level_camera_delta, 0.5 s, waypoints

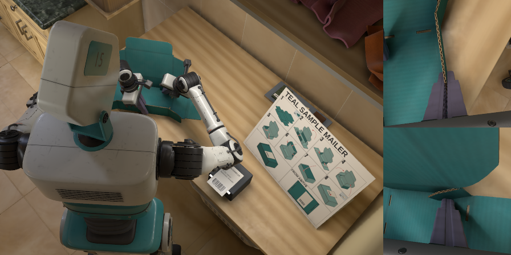R -80 1405 969, -38 83 41, 87 48 -15, 0. L -160 1411 874, 24 97 -4, -17 0 -99, 3. Base. Camera 1430, 2 87 49, 100 -2 0

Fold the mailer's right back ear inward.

R529442440495498494501 L500509500500500500497 B500500500
